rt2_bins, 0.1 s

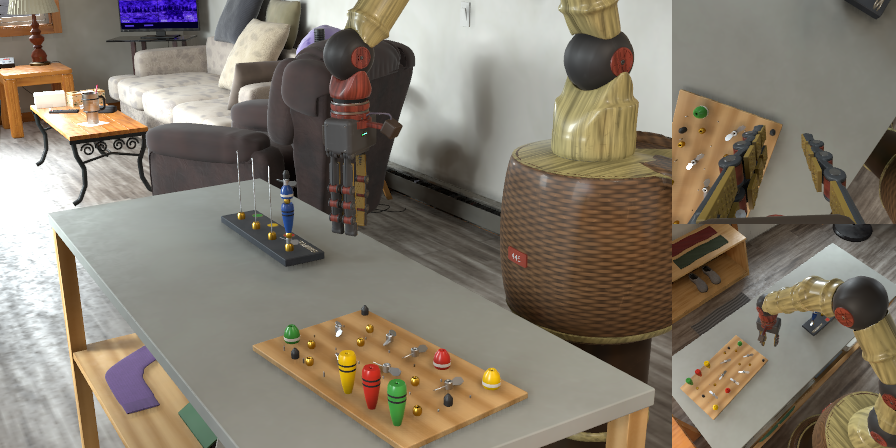R 576 47 173, -1 -1 -100, -82 -58 1, 43. Base. Camera 1149 1339 628, -37 -88 -31, -92 39 -3

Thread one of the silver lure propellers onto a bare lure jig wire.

0 133 134 123 128 128 114 209 128 128 128
